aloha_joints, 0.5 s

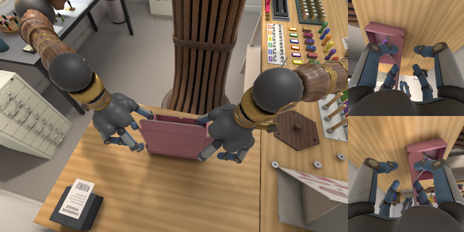R joints 47 67 -89 106 77 -82 -72, 653 -107 196, 0 30 -95, -62 75 24, 65, tips 0 -42 178, 42 0 178, 1 43 178, -42 0 179. L joints 54 69 -93 113 75 -78 -60, 631 137 196, 6 -30 -95, 47 85 -24, 65, tips 0 43 179, 42 1 179, 1 -42 179, -43 0 178. Torso joints 430. Base. Camera 863 107 728, -50 -18 -85, -26 97 -5
[0.940, 1.208, -1.630, 1.969, 1.314, -1.363, -1.039, 0.33, 0.000, 0.043, 0.179, 0.042, 0.001, 0.179, 0.001, -0.042, 0.179, -0.043, 0.000, 0.178, 0.829, 1.164, -1.551, 1.848, 1.344, -1.434, -1.251, 0.33, 0.000, -0.042, 0.178, 0.042, 0.000, 0.178, 0.001, 0.043, 0.178, -0.042, 0.000, 0.179, 0.430, 0.000, 0.000, 0.000]

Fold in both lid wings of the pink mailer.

[1.049, 1.107, -1.627, 2.047, 1.246, -1.294, -0.838, 0.33, 0.000, 0.043, 0.180, 0.043, -0.003, 0.179, -0.003, -0.042, 0.179, -0.043, 0.001, 0.178, 0.936, 1.060, -1.536, 1.923, 1.305, -1.364, -1.059, 0.33, 0.000, -0.042, 0.178, 0.043, 0.003, 0.179, -0.002, 0.042, 0.179, -0.043, 0.000, 0.179, 0.430, 0.000, 0.000, 0.000]
